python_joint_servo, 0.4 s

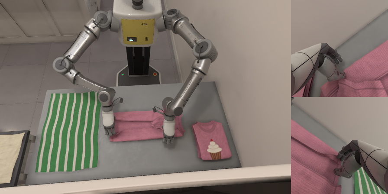R joints 59 52 -71 106 24 -64 79, 736 -175 835, 20 1 -98, 98 4 20, 35, tips 14 25 134, 25 76 135, 6 77 135, -11 77 131. L joints 100 41 -117 72 -113 33 -103, 801 151 845, 16 0 -99, -99 0 -16, 36, tips 14 -25 134, 25 -77 135, 6 -77 135, -11 -77 131. Torso joints 626. Base. Camera 1014 -6 1844, -44 4 -89, 4 100 3
right.servo_j([1.032, 0.904, -1.239, 1.847, 0.426, -1.118, 1.373])
right.gripper.move(0.035)
right.move_thumb(0.014, 0.025, 0.134)
right.move_index(0.025, 0.076, 0.135)
right.move_middle(0.006, 0.077, 0.135)
right.move_ring(-0.011, 0.077, 0.131)
left.servo_j([1.753, 0.721, -2.042, 1.262, -1.970, 0.570, -1.799])
left.gripper.move(0.036)
left.move_thumb(0.014, -0.025, 0.134)
left.move_index(0.025, -0.077, 0.135)
left.move_middle(0.006, -0.077, 0.135)
left.move_ring(-0.011, -0.077, 0.131)
torso.move(0.626)
base.move(0.000, 0.000, 0.000)

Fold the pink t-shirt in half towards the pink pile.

right.servo_j([1.043, 0.915, -1.237, 1.847, 0.455, -1.096, 1.342])
left.servo_j([1.770, 0.723, -2.042, 1.270, -1.939, 0.600, -1.808])
left.move_thumb(0.015, -0.024, 0.134)
